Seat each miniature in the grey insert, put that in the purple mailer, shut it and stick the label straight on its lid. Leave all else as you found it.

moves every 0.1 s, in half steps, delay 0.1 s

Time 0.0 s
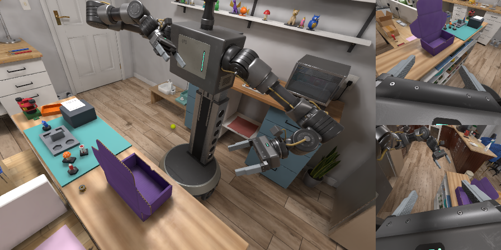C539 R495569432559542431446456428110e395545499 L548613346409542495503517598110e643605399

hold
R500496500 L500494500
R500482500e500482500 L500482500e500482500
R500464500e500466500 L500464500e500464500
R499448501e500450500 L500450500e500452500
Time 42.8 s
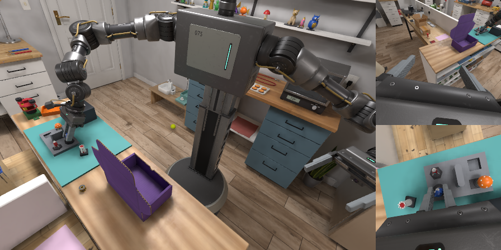C539 R382647390470589466425500566023e389561470 L593591311413542475480517597110e674583384

R499492499520500483500
R499496499520500483500
R499498499514502489500
R500500500507500493500
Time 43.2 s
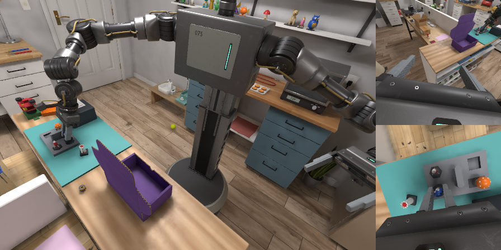C539 R382646390480595477425500566023e390559463 L593591311413542475480517597110e674583384

R499498501503500497500
R499498501
hold
hold
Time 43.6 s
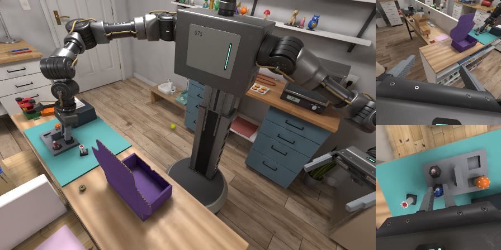C539 R382646390481596478425500566023e390559462 L593591311413542475480517597110e674583384

hold
R500502500
R500506500
R500508500
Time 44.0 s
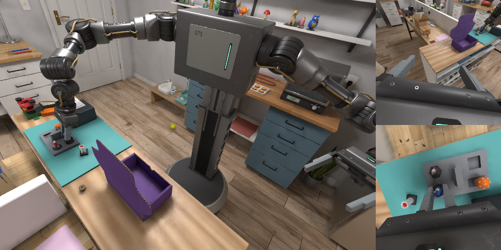C539 R382646390481596478425500566023e390559462 L593591311413542475480517597110e674583384

R500510500
R500512500
R500512500
R500512500
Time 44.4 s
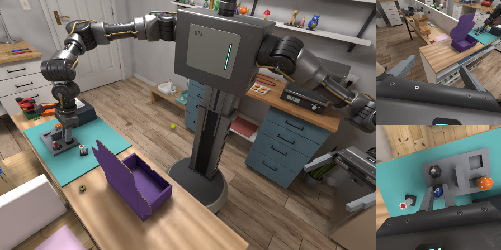C539 R382648390481596478425500566023e390560462 L593591311413542475480517597110e674583384

R500514500
R497514500
hold
hold
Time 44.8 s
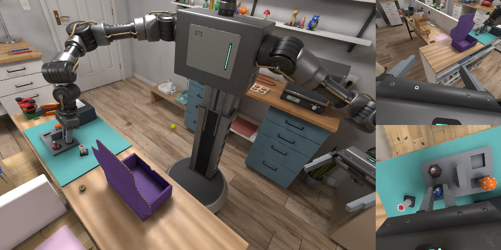C539 R382650390481596477425501566023e390561462 L593591311413542475480517597110e674583384

hold
R500502500501500501512
hold
hold
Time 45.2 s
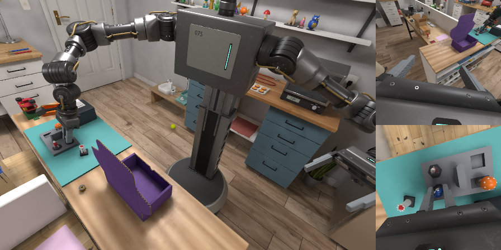C539 R382650390480596478425500566033e390561461 L593591311413542475480517597110e674583384

hold
R500492500
R501478501e497482503
R506460503497502503500e494472508
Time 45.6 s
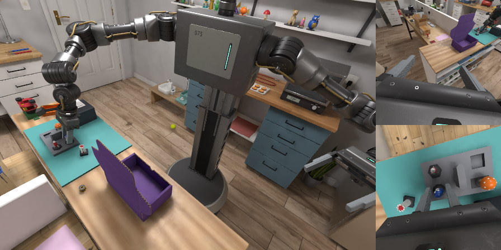C539 R382649390480596478425500566035e390560462 L593591311413542475480517597110e674583384

R513444501494502506500
R528442494489504511521
R548450486483508517500
R567470479477512523500
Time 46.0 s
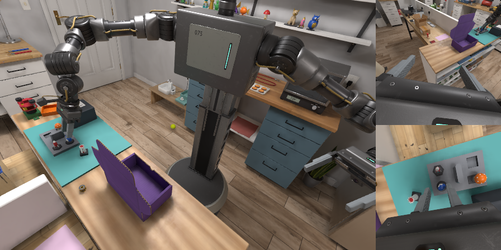C539 R387638389473592472427499568053e389555464 L593591311413542475480517597110e674583384

R579484472474512528500
R582498472473512530500
R581506474474512528500e533514400
R567512479477512525500e542506386
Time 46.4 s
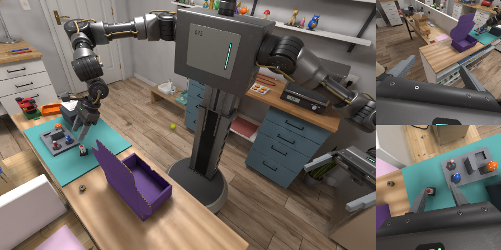C539 R402637384454579460433499574056e393559452 L593591311413542475480517597110e674583384

R545514483483508520500e546496396
R527514490487506513500e536498425
Re520490458
R501504501
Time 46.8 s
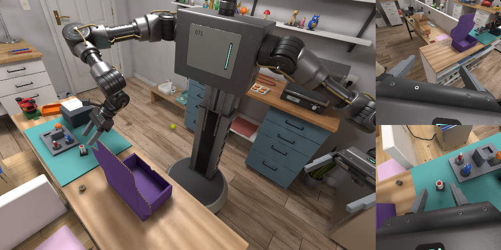C539 R409639382445571455436500577056e400558437 L593591311413542475480517597110e673583384

hold
hold
hold
hold
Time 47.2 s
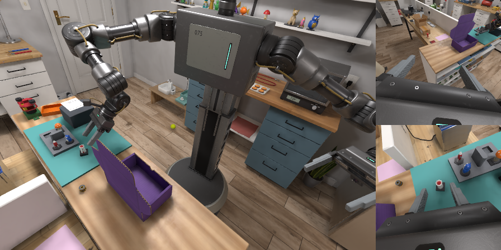C539 R409639382445571455436499577056e400557436 L593591311413542475480517597110e674583384

hold
hold
R494506497500500500497
R487514493
R480524486
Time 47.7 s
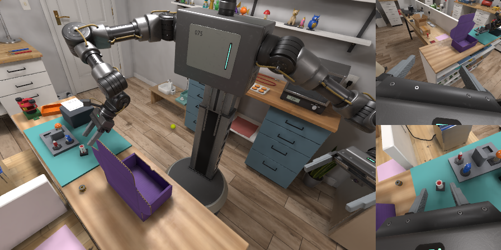C539 R408640381445571456437499577056e400558437 L593591311413542475480517597110e674583384

R473530481
R473528481
R477524486499500499497
R486516489499498499497
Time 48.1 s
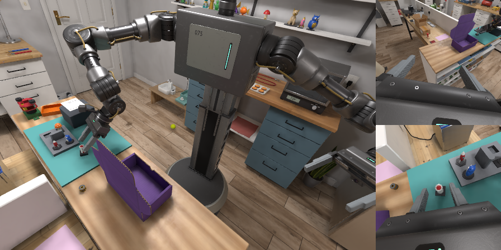C539 R403646378445571456437499577052e398561441 L593591311413542475480517597110e674583384

R493512493
R497506497500500500497
hold
R500498500500500500497
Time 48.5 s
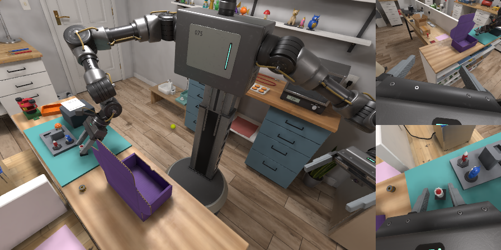C539 R402648377445571456437499577047e398561441 L593591311413542475480517597110e674583384

hold
R500500500500500500497
hold
R500500500500500500497
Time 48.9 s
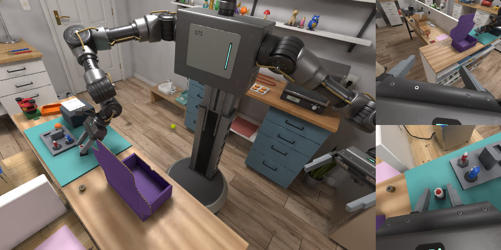C539 R402648377445571456437499577041e398561441 L593591311413542475480517597110e674583384

hold
R500500500500500500497
R500500500
R500500500500500500497
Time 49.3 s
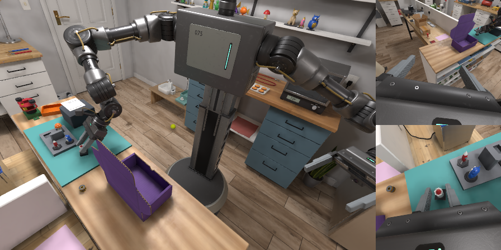C539 R402648377445571456437499577035e398561441 L593591311413542475480517597110e674583384

hold
R500500500500500500497
hold
R500500500500500500497
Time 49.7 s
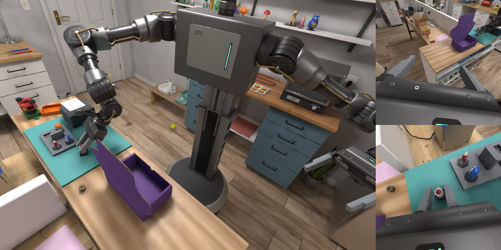C539 R402648377445571456437499577029e398561441 L593591311413542475480517597110e674583384

hold
R500500500500500500497
hold
R500500500500500500497
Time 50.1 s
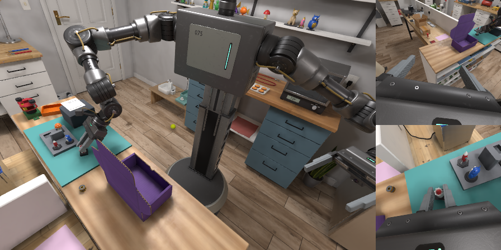C539 R402648377445571456437499577023e398561441 L593591311413542475480517597110e674583384

hold
R500500500500500500497
hold
hold
R500500500500500500497
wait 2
R499488501
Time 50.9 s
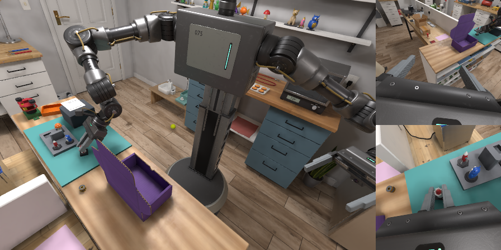C539 R402648377445571456437499577019e398561441 L593591311413542475480517597110e674583384

R497474503
R490448504500496500500e487460513
R480430508500492500500e477442531
R463422517500490500500e469442562
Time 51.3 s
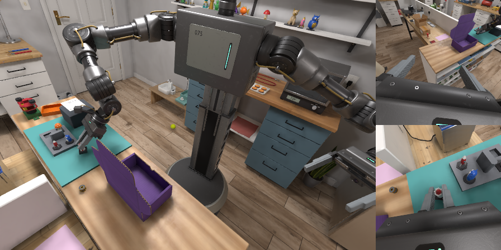C539 R401641377446571455435499576019e396555444 L593591311413542475480517597110e674583384

R446430522500486500500e461450595
R425452532500484500500e460470624
R411470538500480500500e464480640
R402486543500480500500e472494640
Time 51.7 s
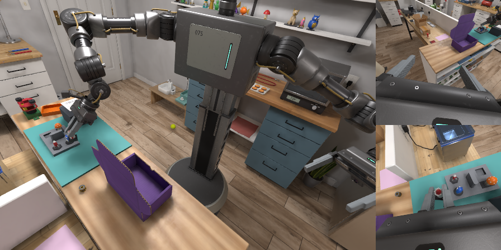C539 R390629382450571450429499570019e388548465 L593591311413541475480517597110e674583384

R399490540497478500500e484496629
R398498542497478500500
R401504542500478500500
R409516539500480500500
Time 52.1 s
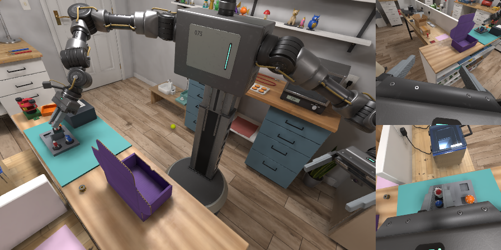C539 R370628390458571443420499559019e387548486 L593591311413542475480517597110e674583384

R419536535500482500500
R439558527499486501500
R457570520499488501500
R479560510
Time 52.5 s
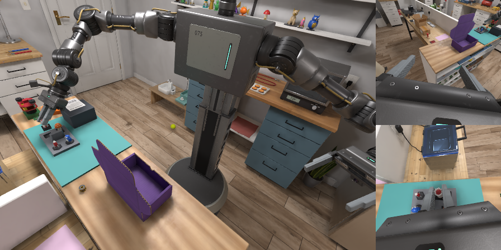C539 R356636396464571439413499550019e387553491 L593591311413542475480517597110e674583384

R490542504500496500500
R497520500
hold
hold
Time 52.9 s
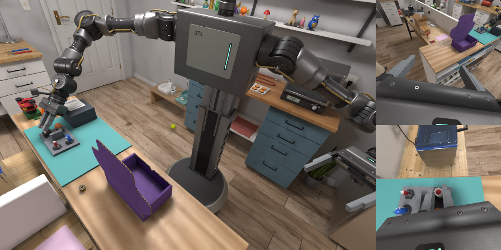C539 R354643397466571438412499548019e387556489 L593591311413542475480517597110e674583384

hold
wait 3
R500502500
R500504500
R500508500
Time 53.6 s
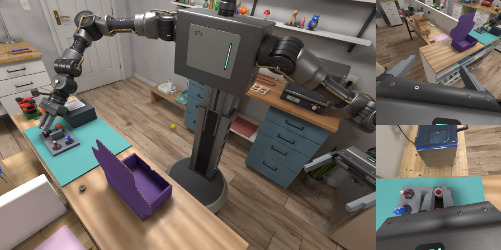C539 R354644397466571438412499548019e387556489 L593591311413542475480517597110e674583384

R501510499
R501510499
R500508500
R501510501
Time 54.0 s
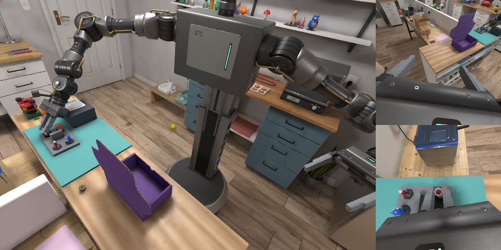C539 R354645396466571438412499548019e387557488 L593591311413542475480517597110e674583384

R500514500
R500512500
R500508500
R499506501
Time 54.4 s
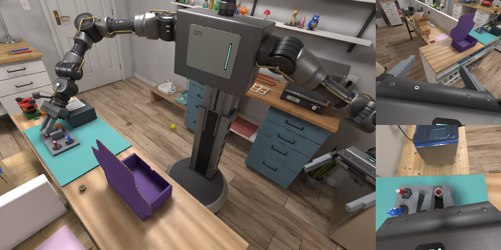C539 R354647396466570438412499548019e387558488 L593591311413542475480517597110e674583384

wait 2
R500506500501500499500
hold
R499502499500500500500
hold
